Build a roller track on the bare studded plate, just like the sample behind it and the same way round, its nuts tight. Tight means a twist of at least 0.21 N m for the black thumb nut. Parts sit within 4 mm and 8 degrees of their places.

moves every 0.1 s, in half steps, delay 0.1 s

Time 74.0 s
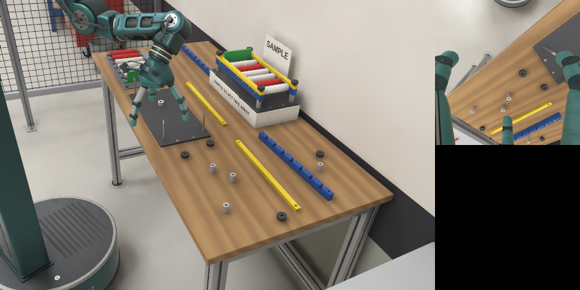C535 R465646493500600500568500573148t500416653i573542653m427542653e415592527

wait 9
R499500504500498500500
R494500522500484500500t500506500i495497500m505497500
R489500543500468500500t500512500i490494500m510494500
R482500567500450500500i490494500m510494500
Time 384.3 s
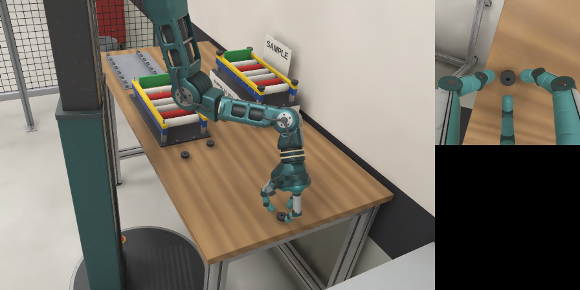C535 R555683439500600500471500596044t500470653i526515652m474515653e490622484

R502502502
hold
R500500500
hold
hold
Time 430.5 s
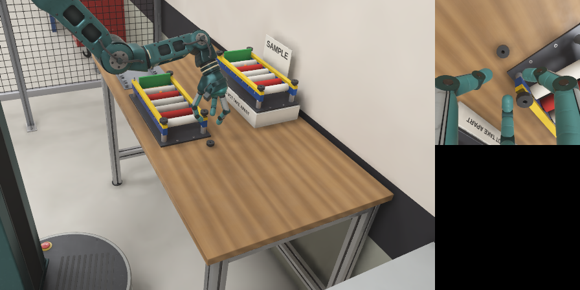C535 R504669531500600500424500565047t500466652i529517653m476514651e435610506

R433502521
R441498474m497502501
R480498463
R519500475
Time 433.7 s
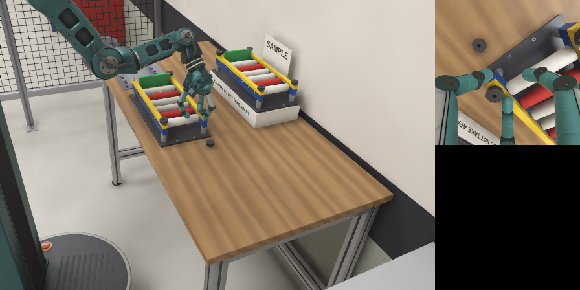C535 R492669533501600500424501565051t500466652i529517653m471517652e427615506

R535502492
R536500496
R534502489m507496499
R529502475m508495498
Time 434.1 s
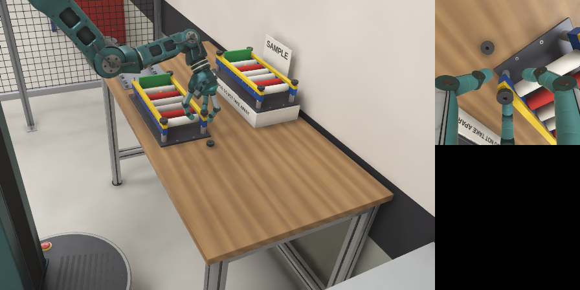C535 R498669532500600500423500564056t500466652i529517653m464521654e429614506

R521500465m510494498
R513500466m511493497
R519500492m512493497
R520500526m509495497
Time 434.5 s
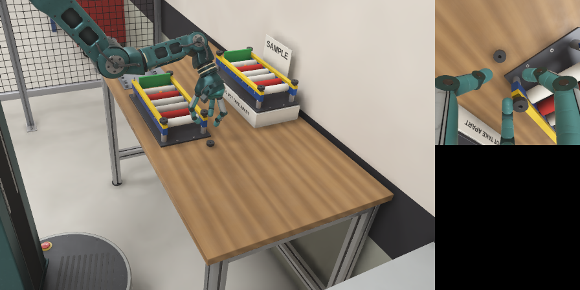C535 R503670526500600500424500565051t500466652i529517653m471517652e432613504

R490500557m499500500
R450502564m496502501
R433500521m495503502
R441498474
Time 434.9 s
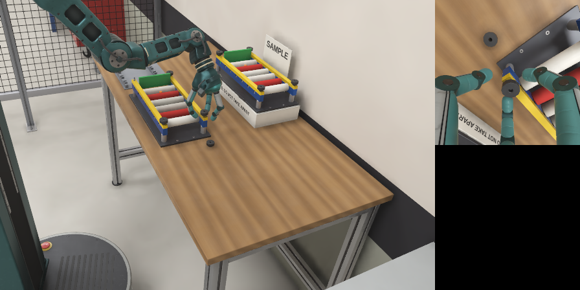C535 R498670537500600500424500565050t500466652i529517653m473516651e432611509

R480500463
R519500475
R535502490
R536500496
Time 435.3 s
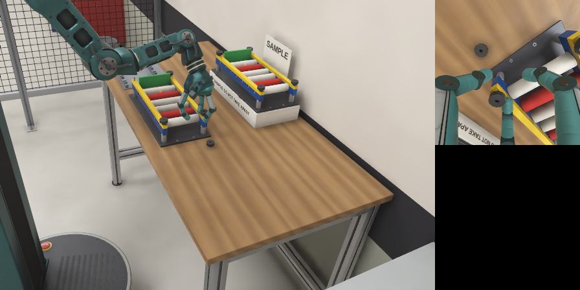C535 R494669532500600501423499564054t500466652i529517653m467519653e427615505

R532502487
R529502475m508495498
R527500464m510494498
R524500468m512493497
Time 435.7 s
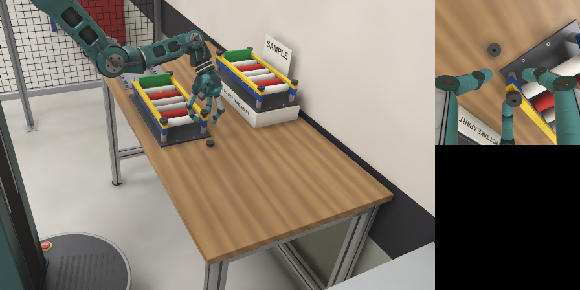C535 R501670530500600501424500565057t500466652i529517653m463521654e431613505

R518500508m512493497
R510498555m503498499
R484500561m498501501
R462502543m496502501
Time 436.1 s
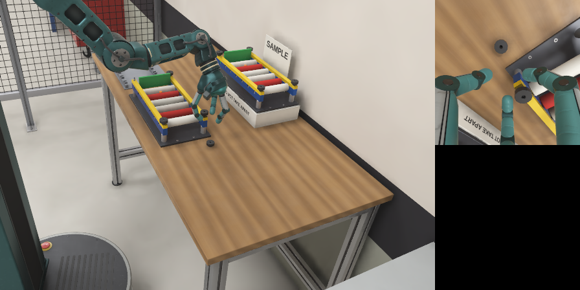C535 R504669534500600500424500565048t500466652i529517653m474515651e435609508

R467500519m497502501
hold
hold
hold
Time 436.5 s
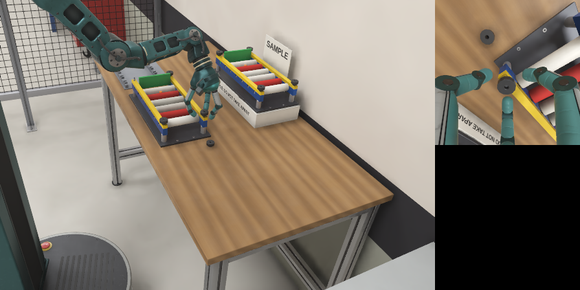C535 R498669537500600500424500565051t500466652i529517653m471517652e432611510

hold
hold
hold
R500498500
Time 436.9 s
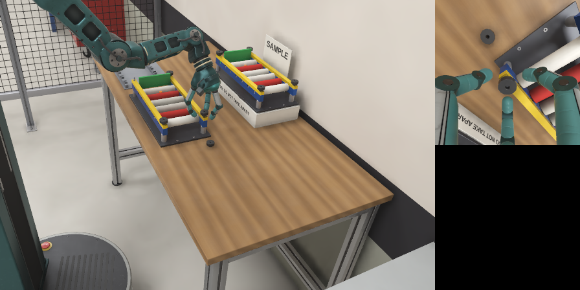C535 R499670538500600500424500565051t500466652i529517653m471517652e432611510

hold
hold
hold
R470500486
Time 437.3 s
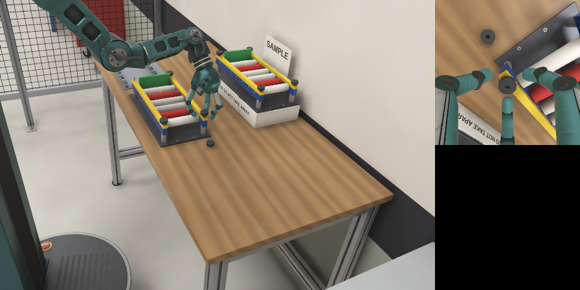C535 R499669538500600500424500565051t500466652i529517653m471517652e432610510

R447500471
R472502465
R516500472
R534500487
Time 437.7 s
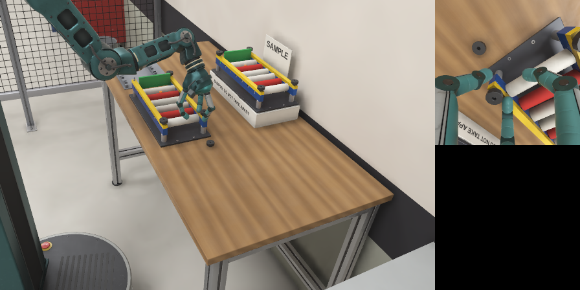C535 R493669532501600500424500565051t500466652i529517653m471517652e426615505

R536500494
R534502489
R530502477m508495499
R521500467m509495498
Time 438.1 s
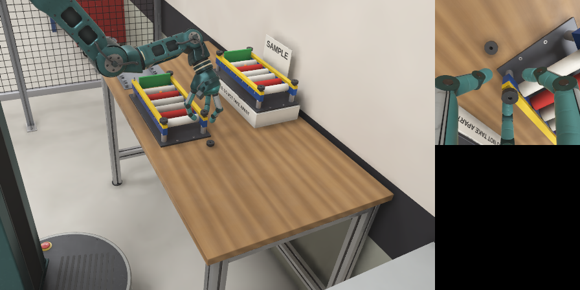C535 R500669531500600500424500564056t500466652i529517653m464521653e431613506

R514500468m510494498
R517500494m511494498
R520500526m505497499
R490500557m499501500
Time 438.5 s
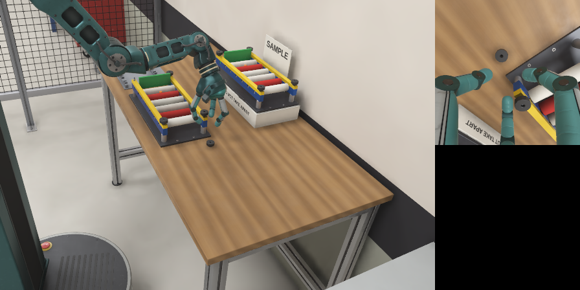C535 R504669528500600500424500565049t500466652i529517653m474515652e433612505

R450502564m496502501
R431500521
R439498472
R480500463
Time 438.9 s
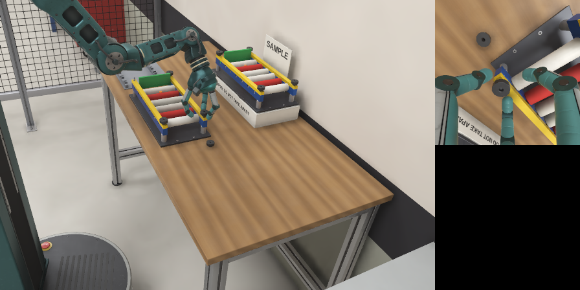C535 R494670536501600500424501565051t500466652i529517653m471517652e430613508

R522500477
R535502492
R536500494
R532502487m506497499
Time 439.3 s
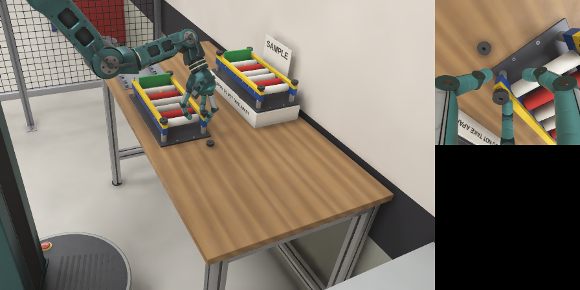C535 R496669532500600501423500564056t500466652i529517653m465520654e428614505

R528500478m508496498
R521500465m509495498
R515502466m510494498
R519502492m512493497
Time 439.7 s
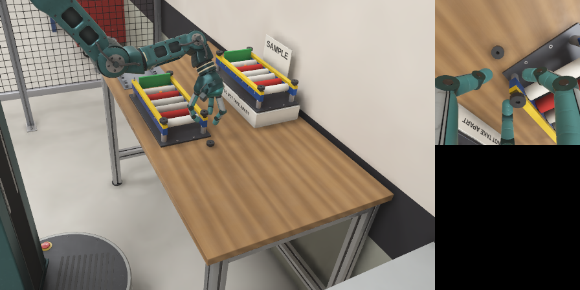C535 R502669528500600501424500565055t500466652i529517653m465520653e432613505

R520500526
R490498557m499500500
R450500564m496502501
R433500521
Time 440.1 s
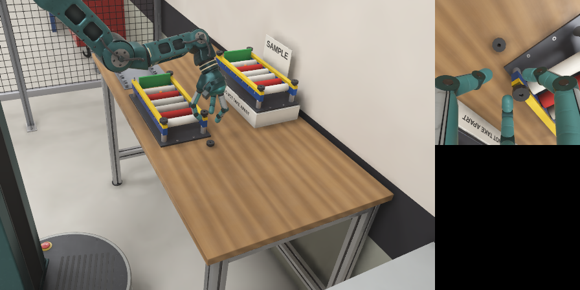C535 R502669535500600500424500565049t500466652i529517653m474515651e435610508

R441498474
R480500463
R519500475
R535502492
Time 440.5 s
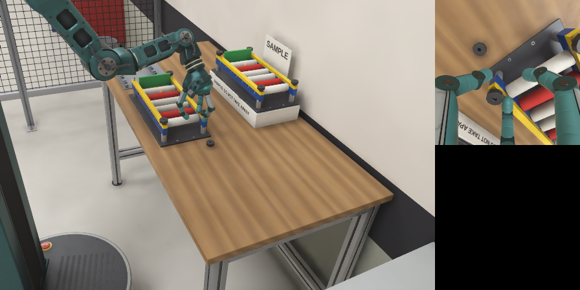C535 R493669532501600500424500565051t500466652i529517653m471517652e426615505

R536500496
R532502487
R527502476m507496499
R521500465m509495499
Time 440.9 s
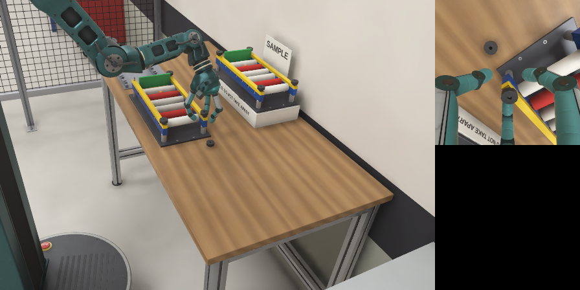C535 R500669532500600500424500564056t500466652i529517653m464521653e430613506

R515500466m511494498
R519500494m512493498
R520500528m509495498
R490500557m499500500
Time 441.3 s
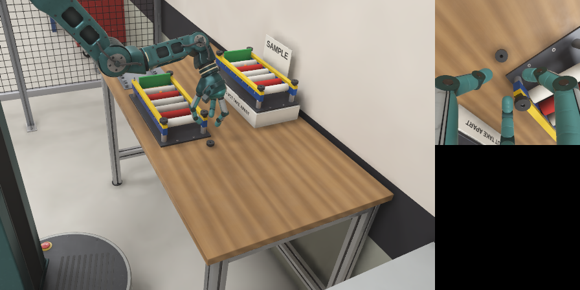C535 R504669528500600500424500565049t500466652i529517653m474515652e433612505

R452502562m496502501
R433500521
R439498474
R480498463
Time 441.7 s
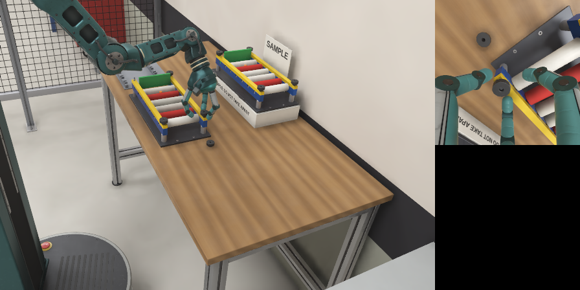C535 R494670536501600500424501565051t500466652i529517653m471516653e430613508

R521500475
R535502492
R536502496
R532502487
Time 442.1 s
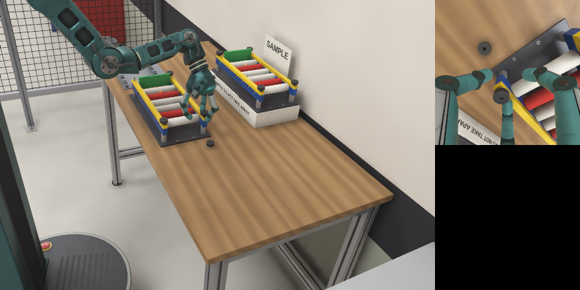C535 R496669532500600501423500564056t500466652i529517653m465520654e428614505

R527500476m507496498
R521500465m509495498
R515500466m511494497
R519502494m512493497
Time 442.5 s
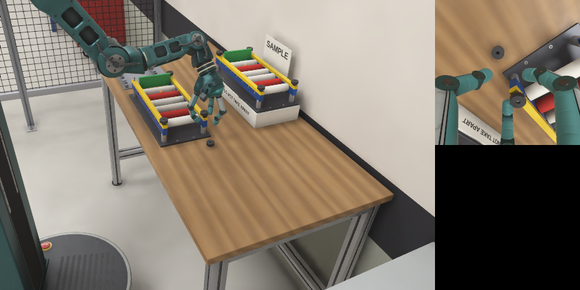C535 R502669528500600501424500565055t500466652i529517653m466520653e432613505

R520500528
R490498557m499500501
R452500562m496502501
R433502521
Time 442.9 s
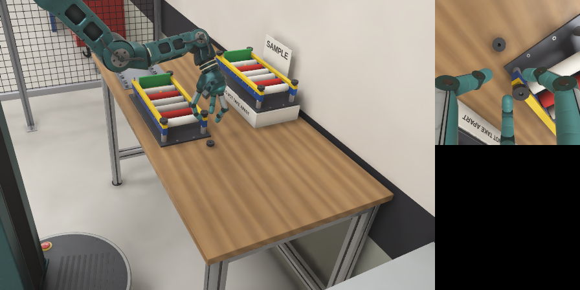C535 R502669535500600500424500565049t500466652i529517653m474515651e435610508

R439500474
R480498463
R519500475
R535502492
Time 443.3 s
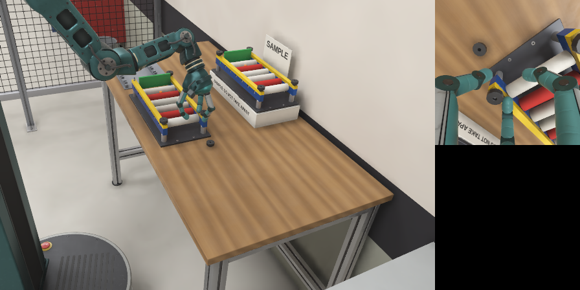C535 R493669532500600500424500565051t500466652i529517653m470517652e426615505

R536500496m501499500
R532502487m505497500
R529502475m507496499
R529500463m509495499
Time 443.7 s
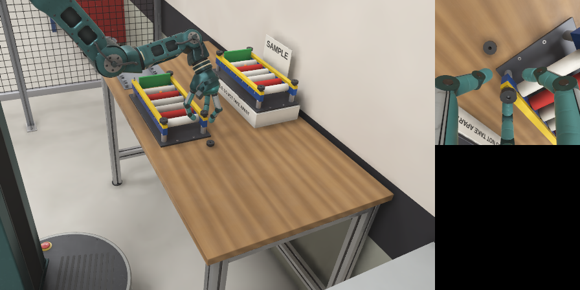C535 R499669532500600500423500564057t500466652i529517653m463521654e430613506

R525500466m512493498
R518500508m512493497
R510498557m503498499
R485500563m498501500
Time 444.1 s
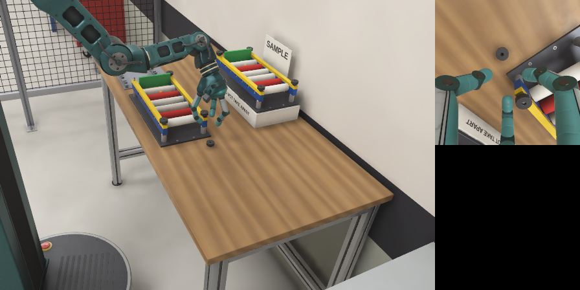C535 R504669530500600501424500565049t500466652i529517653m474515652e434611505

R462500543m496502501
R469500517
hold
R498500498
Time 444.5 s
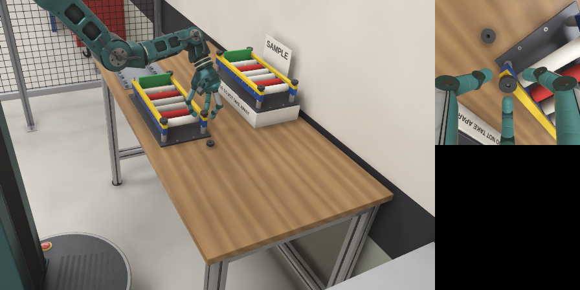C535 R499670538500600500424500565051t500466652i529517653m471517652e432610510

hold
R500500502500494500500t500502500i497499500m502499500
R500500502500460500500t500505500i496497500m504498500
R500500500500426500500
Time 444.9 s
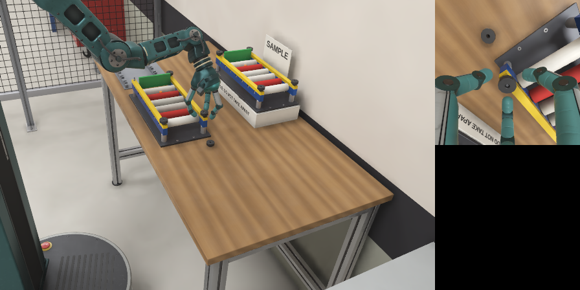C535 R499669538500600500421500561049t500467652i528516653m472516652e432611510

R499500496500408500500t500505500i496497500m504498500
R499500496500404500500t500505500i496497500m504498500
R502500498500406500500t500505500i496497500m504498500
R502500500500412500500t500505500i496497500m504498500
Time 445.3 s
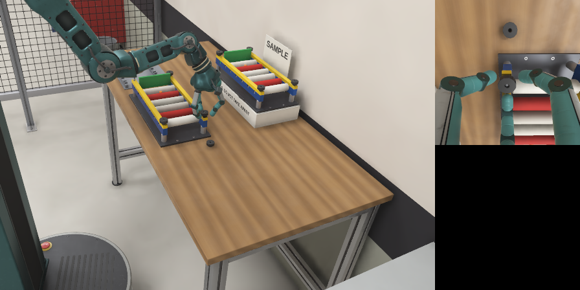C535 R498670538500600500400500498037t500473652i523513653m476514652e426616503

R502500500502444500500t500505500i496497500m504498500
Rt500505500i496497500m504498500
Rt500505500i495497500m504498500
R500500500500502500500t500505500i495497500m504498500
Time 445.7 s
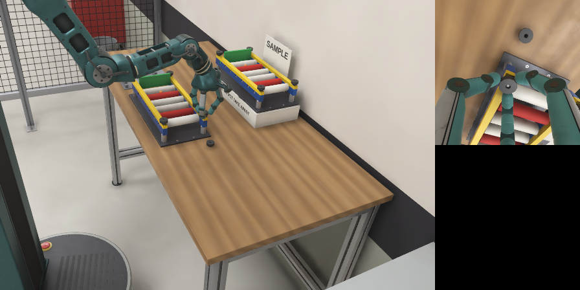C535 R499669538500600500406500465027t500479652i519511653m480511652e425618499

R500500500500504500500t500499500i500500499m504498500
Rt500505498i493496497m506497498
R498502500500502500500t500514494i482490490m516491491
R500500500500506500500t500522489i473484483m524486484
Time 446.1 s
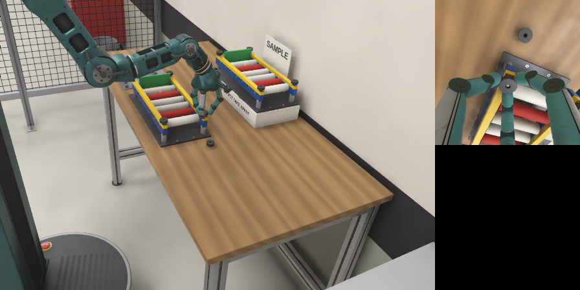C535 R499669538500600500406500467024t500480653i518510653m482510653e425618499

R500500500500530500500t500517491i478487487m520489488
R500500500500556500500t500519490i476486485m522487486
R498498500500568500500t500517492i478487487m520488488
R498498500500568500500t500516492i479488488m519489489
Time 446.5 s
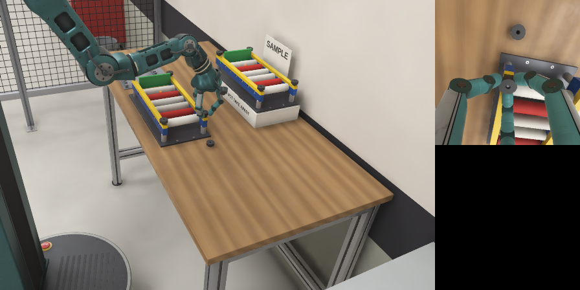C535 R499670538500600501400500494022t500482652i517510652m483510652e425617501

R498500500498568500500t500518490i476486485m522487486
R498498502498570500500t500521489i474485483m524486484
R498498502500570500500t500523487i471483480m527484481
R498498500500570500500
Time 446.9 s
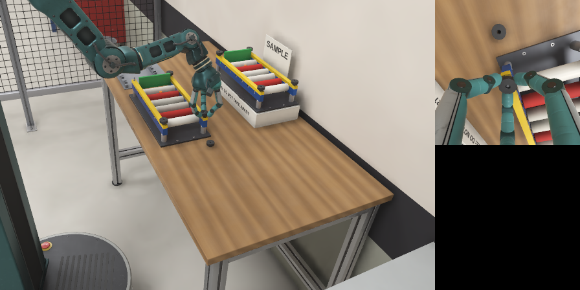C535 R499670538500600500410500543022t500482652i517510652m483510652e429614506

R498498500500570500500
R498498502500570500500
R498498502500570500500
R498498502500570502500
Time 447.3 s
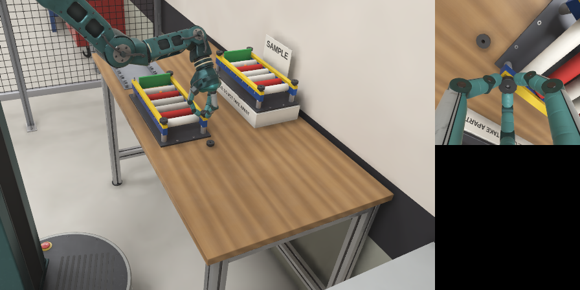C535 R499670537501600500443500582021t500482652i516509652m484509652e435608512

R498498502500570502500
R498498502500570502500
R498498502500572500500
R500498502502566500500
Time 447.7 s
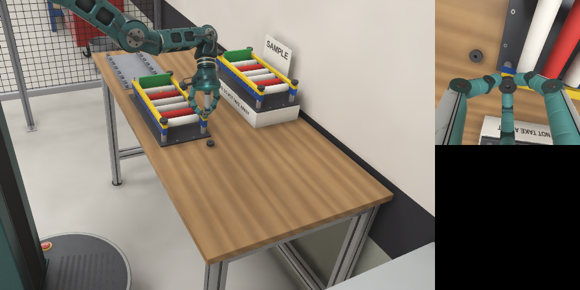C535 R499670537500600500489500599021t500482652i516509652m484509651e443599517

R500498502502542502500
R498498502500518502500
hold
hold
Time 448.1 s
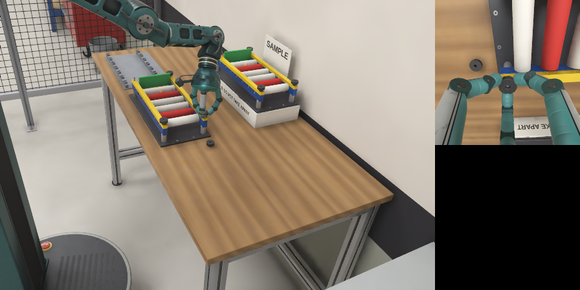C535 R499670537500600499514501599021t500482652i516509652m484509651e450590520

Rt500517492i478487487m520488488
R498496502t500506498i492495497m507496497
Rt500499500i501500500m499500500
R500496502
R500494502t500499499i502501499m499501499
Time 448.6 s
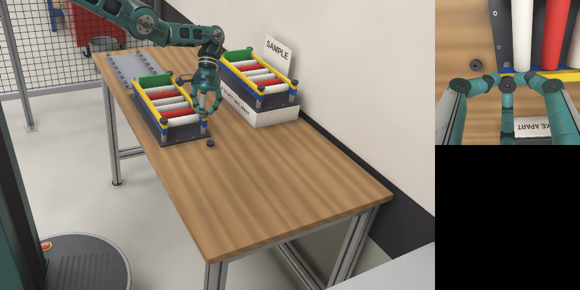C535 R499669538500600500514500599024t500479653i517510653m482510652e450590520

R503494503502500498500t500499499i502501499m498501499
R523494511509486494500t500496499i505503500m495503500
R546490523516472490500t500492499i508504500m493504501
R570478530521454483500t500493499
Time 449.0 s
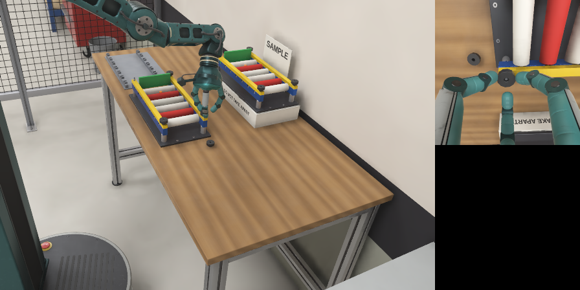C535 R502668539503600504508496600033t500474653i521512652m479512652e450591519

R582470529522440477500m496502501
R570478510513430477500t500499500
R546494484504426479500
R508530451491428488500
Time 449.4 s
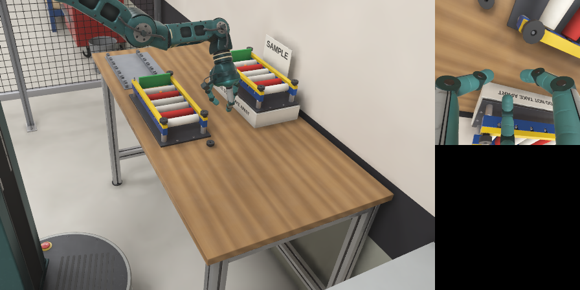C535 R517663544511597520461486591044t500469652i526515652m475515653e449594516

R477562429479434496500
R456576421474444504500t500500501
R449572427475454507500
R454560438479466507500
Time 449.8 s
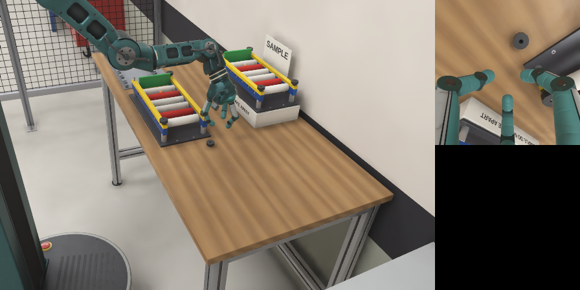C535 R512675529504599509424497565044t500469652i526515652m475515653e440607506

R464544455485478505500
R478524476493490504500
hold
R500500500500500500500
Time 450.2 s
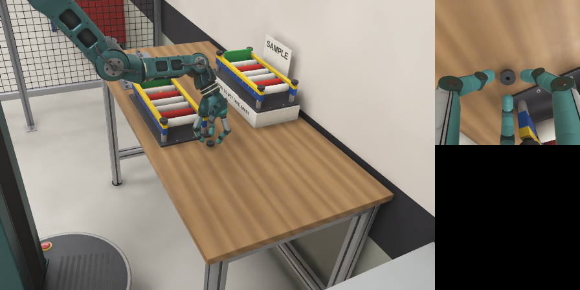C535 R505683521500600500416500554044t500469653i526515652m475515653e433613501

hold
R500500500t500504500i498499500m503498500
R500506500t500506500i496498500m505497500
R500514500t500506500
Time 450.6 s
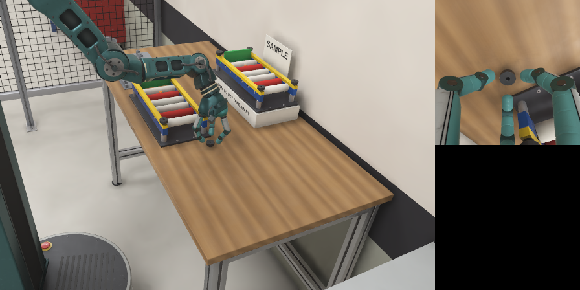C535 R506683521500600500416500554041t500471653i526515652m476514653e433613501

R500524500t500506500i496498500m505497500
R500528500t500506500i496498500m505497500
R500520500t500506500i496498500m505497500
Rt500506500i496498500m505497500
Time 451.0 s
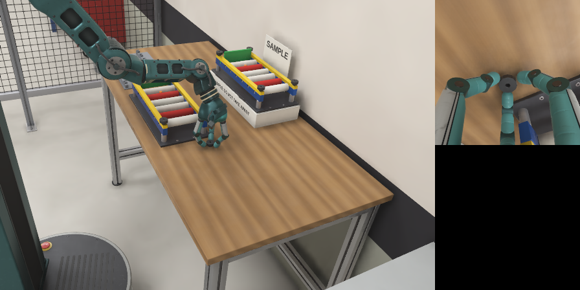C535 R505688521500600500416500554028t500479653i521512652m481511653e434612502

Rt500506500i499499500m505497500
Rt500504498i495497498m505497497
Rt500508496i490494495m510494494
Rt500509494i487492493m512493492
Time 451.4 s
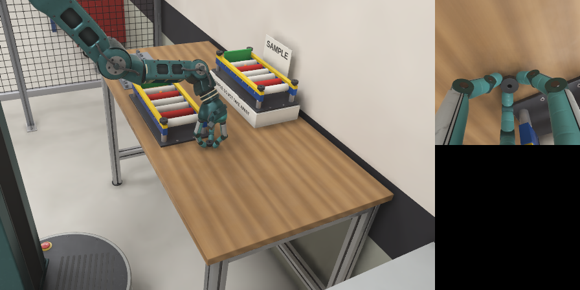C535 R505689521500600500416500554024t500482653i520512653m484509653e434612502

Rt500507496i490494495m509495495
hold
hold
hold
hold
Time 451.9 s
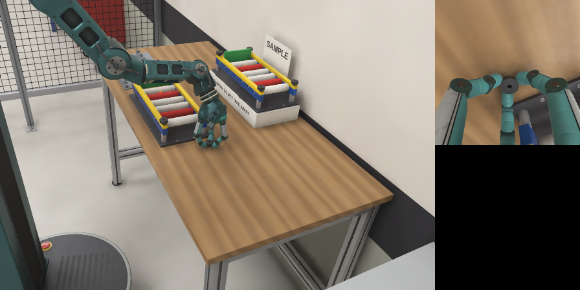C535 R505689521500600500416500554023t500482652i520511652m484509652e434612502

hold
R502498498
hold
R500500500
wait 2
R500472500
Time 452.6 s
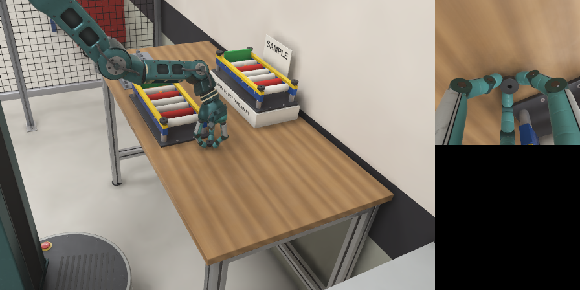C535 R506689521500600500416500554023t500482652i520511652m484509652e434612502

R500440498
R500410498i489494495m510496496
R497396503500498500500t500508497i488493495m511495495
R474400524500486500500t500509496i486492494m513494494
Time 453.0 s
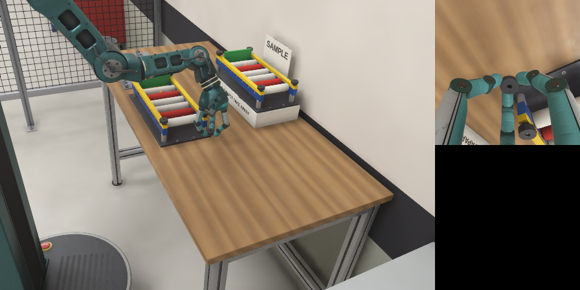C535 R506674521501600501416500554023t500482652i520511652m484509652e432614500

R449418550498470502500i486492493m513494493
R429450570498458502500t500510496m513494494
R418478583500452502500m513494494
R411494589500448502500m513494494
